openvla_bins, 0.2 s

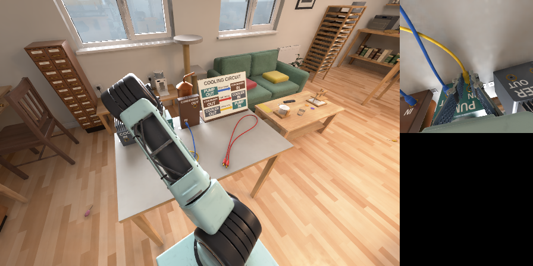R -251 10 921, -11 53 84, -92 26 -29, 17. Base. Camera 704, 0 -73 -69

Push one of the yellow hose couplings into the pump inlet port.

126 124 132 128 128 128 0 128 128 128
